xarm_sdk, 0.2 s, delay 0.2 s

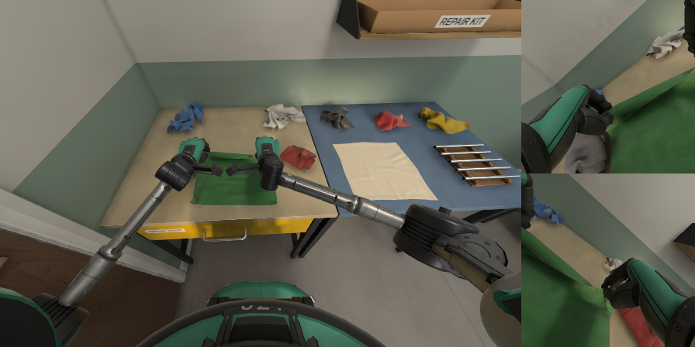R 572 -2 838, 48 3 -88, 88 4 48, 0, tips 15 48 121, 21 56 126, 4 53 124, -13 50 122, -27 52 109. L 568 200 835, 48 0 -88, -88 -1 -48, 0, tips 15 -48 121, 22 -58 126, 4 -55 125, -13 -51 122, -28 -53 109. Base. Head 0 46. Camera 128 0 1300, 61 0 -79, 0 -100 0
right.set_servo_cartesian([571.6, -1.6, 837.8, 151.2, -0.4, 92.7])
right.set_gripper_position(0)
right.move_thumb(14.9, 47.9, 120.7)
right.move_index(21.1, 56.1, 125.6)
right.move_middle(3.6, 53.3, 123.6)
right.move_ring(-12.8, 50.3, 121.9)
right.move_little(-27.4, 52.3, 109.4)
left.set_servo_cartesian([568.1, 200.3, 835.2, -151.3, -0.2, -89.5])
left.set_gripper_position(0)
left.move_thumb(15.4, -47.7, 120.8)
left.move_index(21.8, -58.4, 125.9)
left.move_middle(4.1, -55.1, 124.9)
left.move_ring(-12.5, -50.6, 121.6)
left.move_little(-27.9, -52.7, 109.3)
base.move(0.0, 0.0, 0.0)
head.move(0.0, 46.0)

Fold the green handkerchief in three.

right.set_servo_cartesian([544.7, -2.8, 825.9, 142.1, -0.6, 92.9])
right.set_gripper_position(5)
right.move_thumb(18.4, 66.6, 110.9)
right.move_index(20.3, 39.2, 118.2)
right.move_middle(4.0, 48.6, 121.5)
right.move_ring(-12.8, 50.2, 121.9)
left.set_servo_cartesian([541.8, 199.0, 823.6, -142.3, -0.3, -89.1])
left.move_thumb(18.9, -66.2, 111.4)
left.move_index(19.9, -39.5, 117.9)
left.move_middle(4.6, -47.7, 121.5)
base.move(-0.2, 0.0, 0.0)
